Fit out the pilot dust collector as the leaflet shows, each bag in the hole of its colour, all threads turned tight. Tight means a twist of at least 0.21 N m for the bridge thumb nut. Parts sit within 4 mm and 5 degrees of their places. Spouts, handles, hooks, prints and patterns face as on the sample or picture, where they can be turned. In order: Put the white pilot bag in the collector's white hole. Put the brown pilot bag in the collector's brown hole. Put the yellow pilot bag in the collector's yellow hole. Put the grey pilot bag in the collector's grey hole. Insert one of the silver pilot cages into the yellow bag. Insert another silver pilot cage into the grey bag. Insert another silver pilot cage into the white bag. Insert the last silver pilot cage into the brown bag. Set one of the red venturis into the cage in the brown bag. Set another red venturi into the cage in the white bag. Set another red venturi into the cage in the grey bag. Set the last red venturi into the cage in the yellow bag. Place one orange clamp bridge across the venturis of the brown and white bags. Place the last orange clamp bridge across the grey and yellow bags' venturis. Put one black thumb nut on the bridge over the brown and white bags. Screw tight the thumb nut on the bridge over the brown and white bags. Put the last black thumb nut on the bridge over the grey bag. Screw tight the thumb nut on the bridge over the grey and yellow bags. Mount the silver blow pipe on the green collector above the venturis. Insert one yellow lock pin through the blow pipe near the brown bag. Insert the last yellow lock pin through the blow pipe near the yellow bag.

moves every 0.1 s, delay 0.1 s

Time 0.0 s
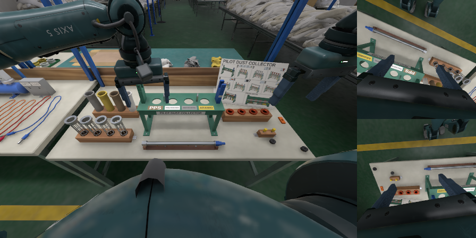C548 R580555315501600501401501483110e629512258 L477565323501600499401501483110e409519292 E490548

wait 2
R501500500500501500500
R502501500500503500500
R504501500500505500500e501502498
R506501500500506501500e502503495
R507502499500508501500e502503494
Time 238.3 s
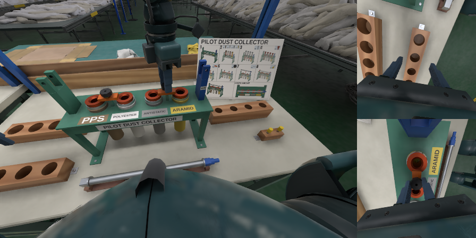C548 R492555329500600500534500406028e557480296 L384576282500600501517501401070e367540211 E490548

R500500500500536500500
R500500500500515501500
hold
hold
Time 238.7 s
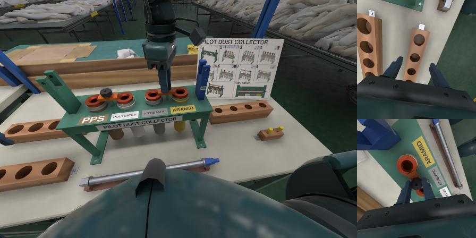C548 R492555329500600500483500401028e553477292 L384576282500600501517501401070e368540211 E490548

R500500500500500501511
hold
hold
hold
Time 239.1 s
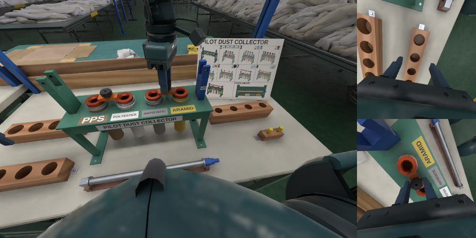C548 R492555329499600500483500401038e553477292 L384576282500600501517501401070e367540211 E490548

R500500500500491500500
R500500500500470500500
R500500500501452500500e510510512
R500500500501444500500
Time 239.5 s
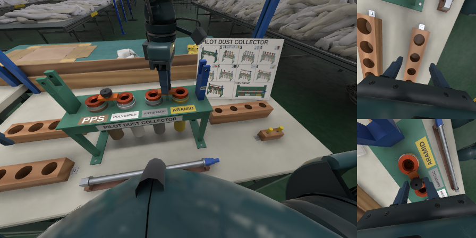C548 R492555329499600500502500400039e555478293 L384576282500600501517501401070e368540211 E490548

R500500500500443500500
R500500500500442500500
R500500500500442500500
R500500500501442500500e508513512
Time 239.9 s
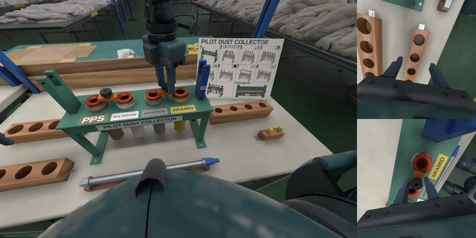C548 R491554329499600500574501433039e560484300 L384576282500600501517501401070e367540211 E490548

R500500500501443500500
R501500500500443500500
R501500500500443500500
R500500500500443500500e505513509
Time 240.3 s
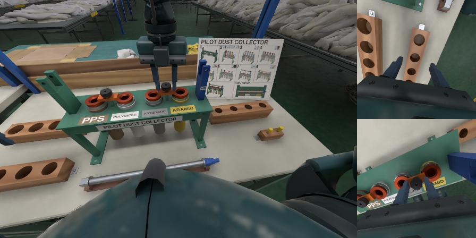C548 R491555329499600501599501511039e563490305 L384576282500600501517501401070e367540211 E490548

R500500500500442500500
R500500500500442500500
R500500501500442500500e503513508
R500500500500443500500
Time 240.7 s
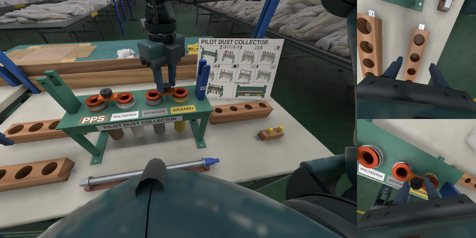C548 R492554329499600500558500581039e565496309 L384576282500600501517501401070e367540211 E490548

R500500500500443500500
R500501500500442500500
R500501500500442501500e501511505
R500500500500443501500
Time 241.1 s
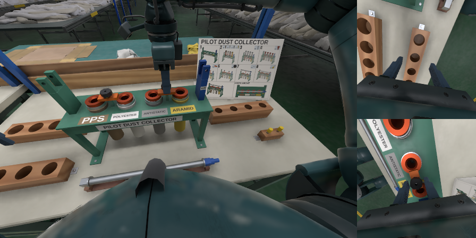C548 R492555329500600500479500598039e565502313 L384576282500600501517501401070e367540211 E490548

R500499500500442500500
R500500500500442500500
R500501500500443500500e500510505
R500500500501443500500
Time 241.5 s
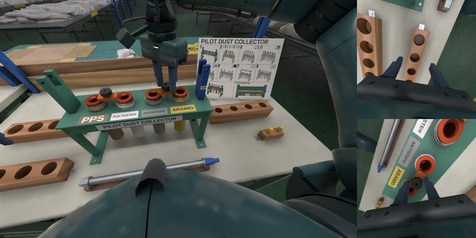C548 R491554329499600500413499550039e565507315 L384576282500600501517501401070e367540211 E490548

R500500500501443500500
R500501500500442500500
R500500500500451500500e499506502
R500499500500473500500
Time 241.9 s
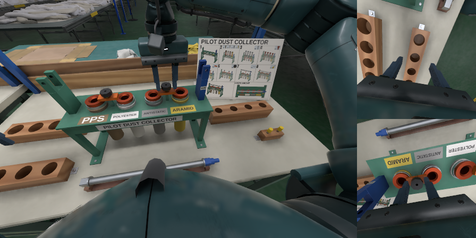C548 R492555329499600500405499469039e565512317 L384576282500600501517501401070e367540211 E490548

hold
R500500500500499500500
R500501500500500500482
hold
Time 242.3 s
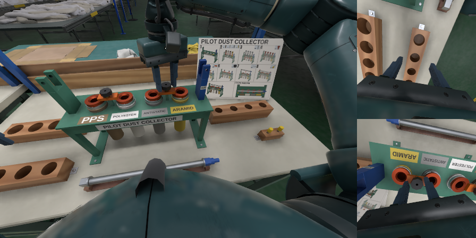C548 R491554329499600500415499447039e565512317 L384576282500600501517501401070e367540211 E490548

hold
hold
hold
R501500500500500499492
R501500500500509499500
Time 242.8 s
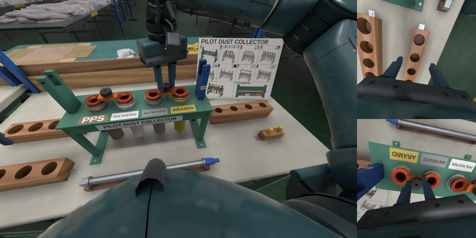C548 R491554329499600500415499447028e565512317 L384576282500600501517501401070e368540211 E490548

R501500500500530499500
R501500500500549499500
R501500500500556499500
R501500500499558499500
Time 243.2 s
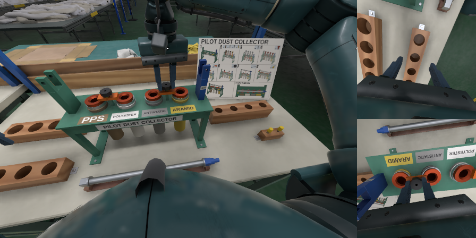C548 R491554329499600501402499482028e565510316 L384576282500600501517501401070e367540211 E490548

R501500500499557500500e500487495
R501500500499558500500
R501500500499558500500
R501500500499558500500
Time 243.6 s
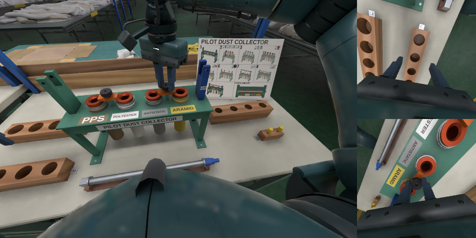C548 R491555329499600501421498561028e566506314 L384576282500600501517501401070e368540211 E490548

R501500500499557500500e499487493
R501500500499557500500
R500500500499557500500
R500500500499558500500
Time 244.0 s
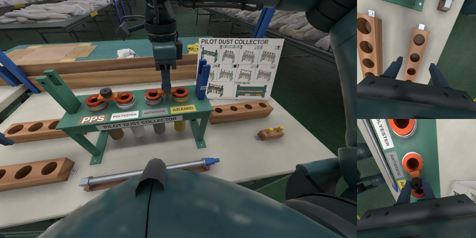C548 R491554329499600501492499600028e565500312 L384576282500600501517501401070e368540211 E490548

R500500500499558501500
R500500500499558501500e498485491
R500500500499557501500
R500500500499558501500
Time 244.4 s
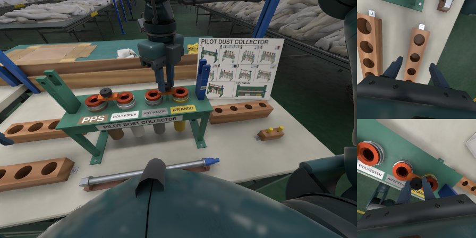C548 R491554329500600501569499572028e564495309 L384576282500600501517501401070e368540211 E490548

R500500500499557501500
R500499500500557501500
R500499500500557501500e496484487
R500499500500558501500
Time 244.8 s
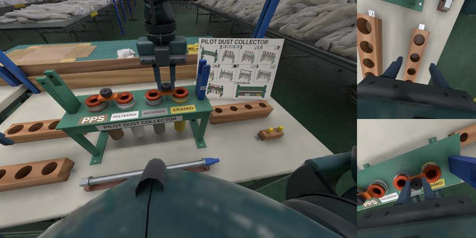C548 R491555329500600501600500497028e562489305 L384576282500600501517501401070e368540211 E490548

R500499500500558501500
R500499500500558501500
R500499500500557501500
R500499500500557500500e489484483
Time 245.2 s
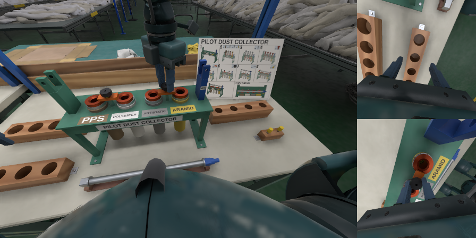C548 R492555329500600500564500423028e559483299 L384576282500600501517501401070e367540211 E490548

R500499500500557500500
R500499500500549500500
R500499500500527500500
hold
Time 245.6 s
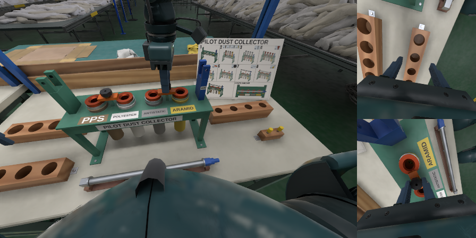C548 R492555329499600500491500400028e554477292 L384576282500600501517501401070e367540211 E490548

R500499500500501500500
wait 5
R500498500
hold
hold
R500498500500500500511
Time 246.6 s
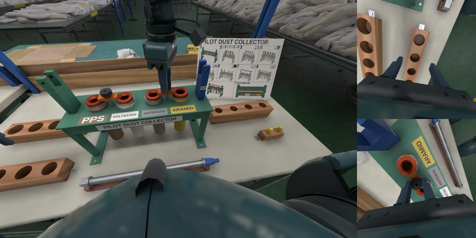C548 R492555329499600500483500401028e554477292 L384576282500600501517501401070e367540211 E490548

hold
hold
hold
R500501500500491500500
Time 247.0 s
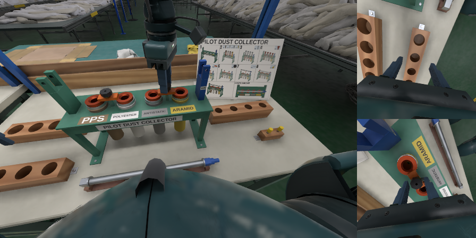C548 R492554329499600501483500401039e554477292 L384576282500600501517501401070e367540211 E490548

R500501499500470500500
R500501500500452500500
R500500500500444500500
R501500500501443500500
